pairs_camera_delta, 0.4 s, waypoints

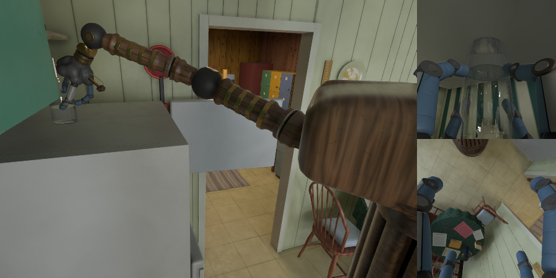R 886 -232 832, -13 90 43, -11 -44 89, 195, tips 0 -110 179, 109 0 179, 0 109 179, -109 0 179. L -567 -161 869, -63 67 39, 38 71 -60, 88, tips 0 52 178, 52 -3 177, 4 -55 178, -56 2 178. Camera 1917, 2 -94 -35

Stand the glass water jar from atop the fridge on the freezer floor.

R: position x=+0 y=+0 z=+0 rotation rx=+0.1 ry=+0.0 rz=+0.0 | L: position x=+1 y=-24 z=-10 rotation rx=+0.1 ry=-0.2 rz=+0.4 grip=-16 thumb thumb_x=+0 thumb_y=-29 thumb_z=-11 index index_x=-39 index_y=+7 index_z=-17 middle middle_x=-7 middle_y=+38 middle_z=-15 ring ring_x=+41 ring_y=-3 ring_z=-16
